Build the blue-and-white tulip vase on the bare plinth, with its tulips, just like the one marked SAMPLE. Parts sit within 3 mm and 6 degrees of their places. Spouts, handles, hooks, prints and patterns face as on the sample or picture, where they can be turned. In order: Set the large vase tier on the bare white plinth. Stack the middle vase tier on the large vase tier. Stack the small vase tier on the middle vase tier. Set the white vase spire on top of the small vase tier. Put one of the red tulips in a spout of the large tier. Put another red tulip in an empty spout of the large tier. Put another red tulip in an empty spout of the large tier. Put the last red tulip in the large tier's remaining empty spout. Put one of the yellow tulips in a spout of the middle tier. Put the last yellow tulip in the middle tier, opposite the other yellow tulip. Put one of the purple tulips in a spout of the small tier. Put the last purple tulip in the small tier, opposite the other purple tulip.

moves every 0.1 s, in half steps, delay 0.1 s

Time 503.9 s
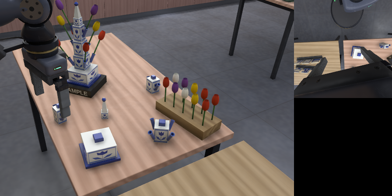C534 R449601389499600500431500572110e367543372

hold
R500494500
R500480500e500482500
R500464500e500464500
R500454500e500456500
R500452500e500458500
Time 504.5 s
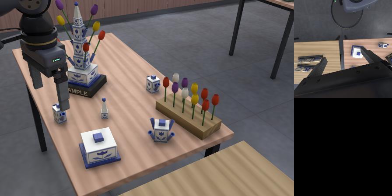C534 R449596389499600500431500572110e367539372

R500456500e500458500
R500468497e500458500
R500484497e500472500
R500498500
hold
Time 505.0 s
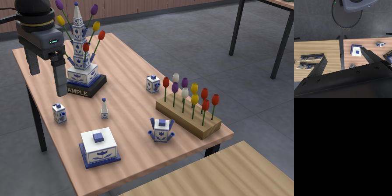C534 R449586389499600500431500572110e367529372

R500498500
hold
R502500501500500500465
R516510509503498500500
R534522522503496500500
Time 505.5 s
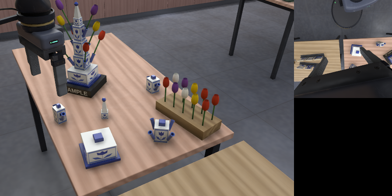C534 R449587390499600500431500572102e367529372

R552540534504494501500
R561554546506490499500
R566562552510488497500
R564564555512486497500
R564566555512484497500
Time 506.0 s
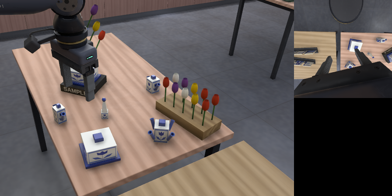C534 R464600401499600506425496566075e382530376

R564566558513480495500
R564564558516478494500
R563564557517478493500
R563566557517476493500
R563566557519474491500
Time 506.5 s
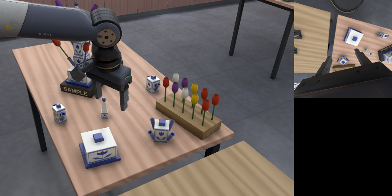C534 R482618417501598520413491549075e402537382

R563566557520474490500
R561564556518476488500
R560566557518478488500
R561568559518480488500
R561566556515482489500
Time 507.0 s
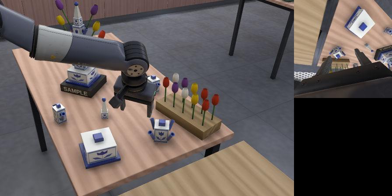C534 R497635432502594535404492528075e421550389

R559566555513484489500
R558568556511486491500
R556568555510488493500
R548562549509492494500
R537552541506494495500
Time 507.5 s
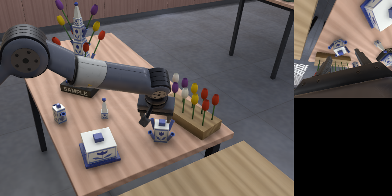C534 R515656449503589546401497512075e438570396

R525538530505496493500
R515526520
R506512509501500498500
R500504503
hold
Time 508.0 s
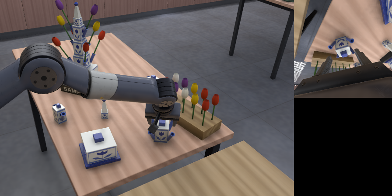C534 R520665455504587549400500509075e444583400

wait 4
R498496496
hold
R498498499
hold
R497500500
R497512510503498500500
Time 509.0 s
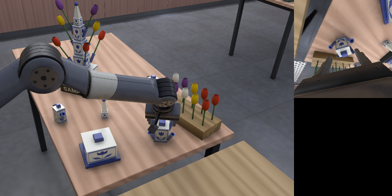C534 R520664455504587549400500509075e444583400

R498528523
R501546533
R502554538
R500556534
R501546526501500498488
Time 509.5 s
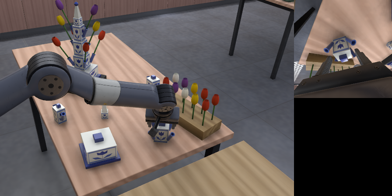C534 R520674462504587550400499508075e446591404

R499532519
R498522513
R500510507500500500500
R500502500
hold
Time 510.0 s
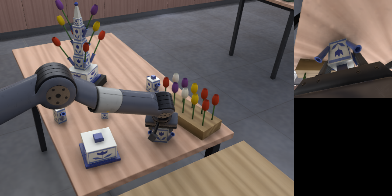C534 R521683467504587550400500508063e447599407

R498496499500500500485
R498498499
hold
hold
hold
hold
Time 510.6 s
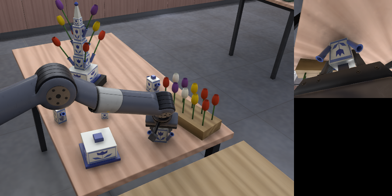C534 R521682467504587550400500508055e447599406

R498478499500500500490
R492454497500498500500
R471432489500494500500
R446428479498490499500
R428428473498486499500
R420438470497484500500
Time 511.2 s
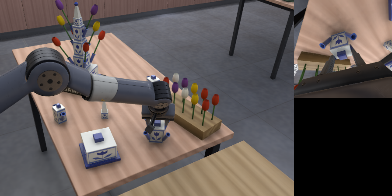C534 R515670464502587550400500504056e443585405

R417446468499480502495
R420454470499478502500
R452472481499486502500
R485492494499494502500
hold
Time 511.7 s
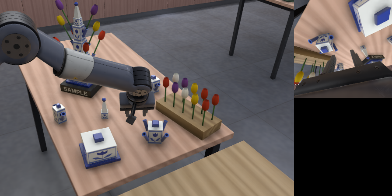C534 R496657458495587549401500489048e432564400

hold
hold
R518496496497502500527
R539496493493504500500
R556502491487508498500
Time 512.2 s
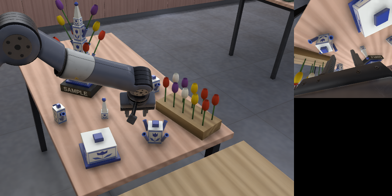C534 R498657457494588548401499489054e433566400

R562510493482514497500
R557520499483514500500
R542526503487510501500
R525526503493508500500
R511520505497504498500
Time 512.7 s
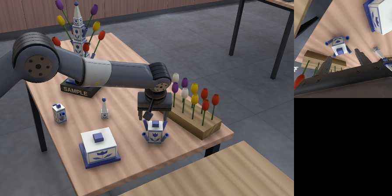C534 R513661456498594535400499499075e440579404

R502510504
R499504502
hold
hold
hold
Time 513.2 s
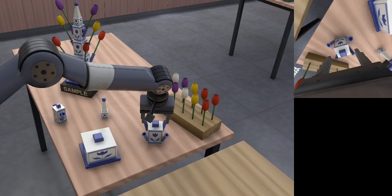C534 R514665457500594534400499500075e441582405

R501516506500502500500
R502536511
R500552517
R498558520
R498556520
R500544514500502500488
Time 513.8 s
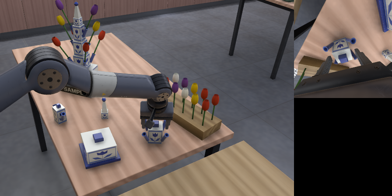C534 R515673460500594534400499501075e443590408

R500530510
R500518507501500498500
R498508503
hold
R498498499
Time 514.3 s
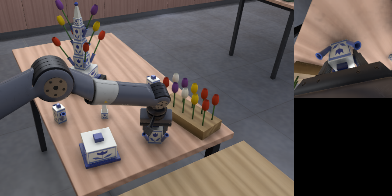C534 R515683464500594534400500502063e444595410

R498498499500500500485
hold
hold
hold
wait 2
R497474498500500500490
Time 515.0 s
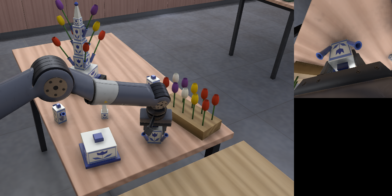C534 R515683464500594534400500502055e444595410

R489450495500498500500
R468430487498494499500
R443424477498490499500
R425422471500484500500
R418430466499480502500
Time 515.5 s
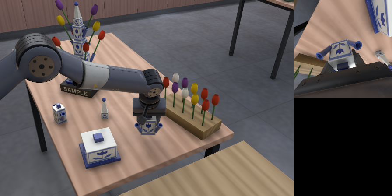C534 R506668460499594533400500496055e439580408

R415436464499478502500
R411440463499474502500
R406450463499474502500
R403460460500476500500
R403480460500480500500
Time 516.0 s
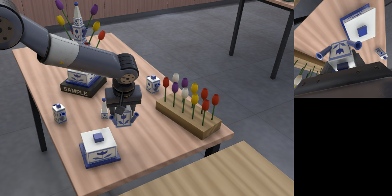C534 R482653451491594532403500475055e424556401

R409502462499484502500
R432522471499488502500
R457532481500492500500
R480532490
R492522497
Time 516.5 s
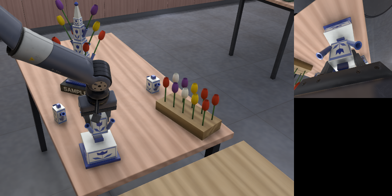C534 R464657443488594531407500463055e414547396

R498512499
hold
hold
hold
R501506498502498501500
R502514497
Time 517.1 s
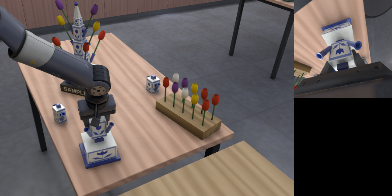C534 R463660443488594531407500463055e415548397

R501516496
R500514497
R498516499
R498518499
R498516499
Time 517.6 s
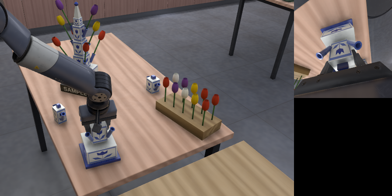C534 R464665443487594531407499463055e418550398

R498512499
hold
R500504497500500500500
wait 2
R498506499500500500516
hold
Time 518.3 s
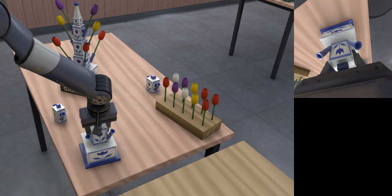C534 R464667443487594532407499463055e419551398

hold
hold
R499486494
R502462487
R508440481
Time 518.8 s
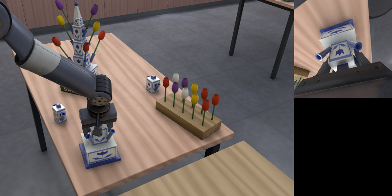C534 R464667443487594532407499463071e419551398

R516424482498498499500
R530428502497496498500
R550442533493490495500
R561472563489486495500
R557506578486482492500
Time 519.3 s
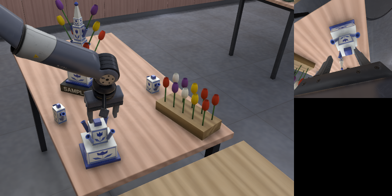C534 R471649443488595528409500459071e415547396

R550532582486480492500
R545544581489480495500
R539542570492486494500
R530528554496492495500
R520512534500496497500
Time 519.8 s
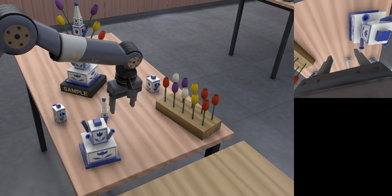C534 R484656463489598516416499445071e427566412

hold
R502498501
R498498499500500500500
hold
hold
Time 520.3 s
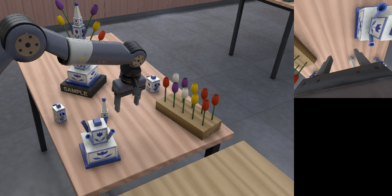C534 R488658469490599514418499443071e429571415

B502502500
B509506500
B520512500
B530519500
B538525500
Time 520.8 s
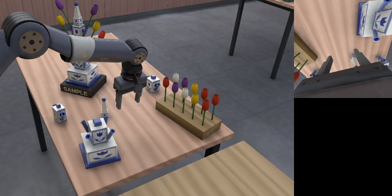C534 R489658475490598514418500443071e430571420

R499500502 B545529501
B549532501
B552534500
B553535500
B553534500
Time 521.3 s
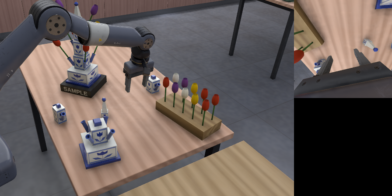C534 R495658503490599514418499443071e437571449

B549532501
B544528501
B537524500
B529519500
B520513500
